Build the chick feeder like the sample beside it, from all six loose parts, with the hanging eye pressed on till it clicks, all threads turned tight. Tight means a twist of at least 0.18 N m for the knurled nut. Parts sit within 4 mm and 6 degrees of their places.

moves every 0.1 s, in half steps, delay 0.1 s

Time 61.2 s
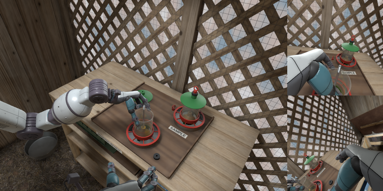C540 R487648334514547587599500484119t521486652i530630654m506630655e429622180 L500664415556577468451500413066t522506653i522397655m509444578e358685413

L500500500
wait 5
Lt501489502i501512500
Lt500497501i500503500
Lt500501500i500499500
hold
Lt500500501i500499500
Lt500501500i500499500
Lt500503500i500496500
Lt500505499i500490500m500501505
Li500487500m500502509
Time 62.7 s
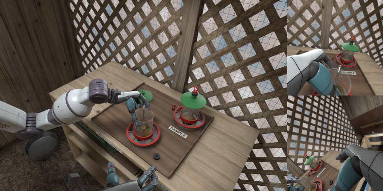C540 R487648334514547587599500484119t521486652i530630654m506630655e429622180 L500664415556577468451499413071t522510653i522394655m509444578e358685413

Li500488500m500502509
Lm500501508
L500498500t500499500m500500506
Lt500498501
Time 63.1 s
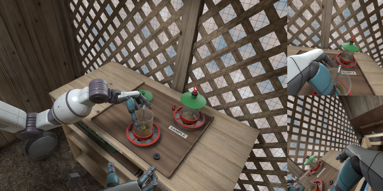C540 R487648334514547587599500484119t521486652i530630654m506630655e429622180 L500664415556577468451499413081t522514652i522378655m509446589e358685413

L500498500
L496494502t500498501
L486480509t500497501
L473468520500498500500t500497501
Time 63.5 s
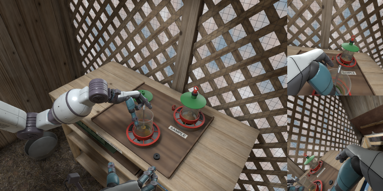C540 R487648334514547587599500484119t521486652i530630654m506630655e429622180 L500663416556577468451499413079t522512652i522378655m509446592e358685414

L464462538500494497500t500497501
L461470558500488497500t500497501
L463486579498484496500t500497500
L467504593499480494500e461500515
